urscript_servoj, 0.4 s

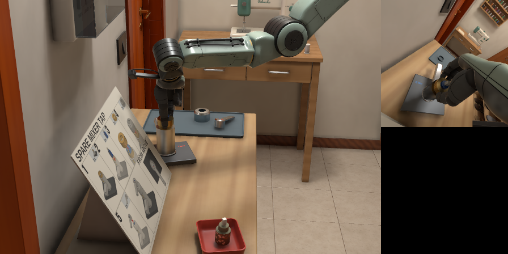R joints -45 43 50 -35 -106 106, 603 354 131, 0 0 -100, 39 -92 0, 41, tips 19 26 149, 31 86 150, 8 86 149, -13 51 67. Torso joints 785. Base. Camera -116 1730 790, 38 -83 -41, -91 -42 0
servoj([-0.7882, 0.7536, 0.8725, -0.6179, -1.8458, 1.8487])
rq_move(165)
set_thumb([0.019, 0.026, 0.149])
set_index([0.031, 0.086, 0.150])
set_middle([0.008, 0.086, 0.149])
set_ring([-0.013, 0.051, 0.067])
set_torso([0.785])
set_base([0.000, 0.000, 0.0000])

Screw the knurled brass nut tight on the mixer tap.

servoj([-0.7941, 0.6611, 1.0459, -0.6525, -1.7937, 1.6359])
rq_move(158)
set_thumb([0.018, 0.024, 0.149])
set_index([0.031, 0.088, 0.150])
set_middle([0.008, 0.088, 0.150])
set_base([0.000, 0.000, -0.0001])
